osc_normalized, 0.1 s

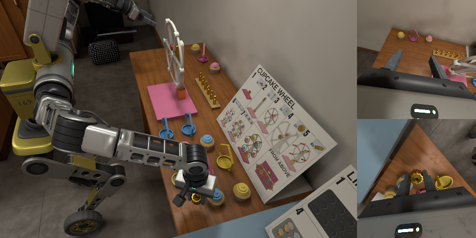R 432 -562 69, 7 0 -100, -80 59 -6, 32. L 484 255 300, 81 8 -58, 5 -100 -7, 70. Base. Camera 274 -897 768, 21 69 -70, 96 -29 0

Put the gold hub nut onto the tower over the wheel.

[0.009, 0.009, 0.021, 0.005, -0.096, -0.017, 0.60, 0.000, 0.000, 0.000, 0.000, 0.000, 0.000, -0.27, 0.000, 0.000, 0.000]
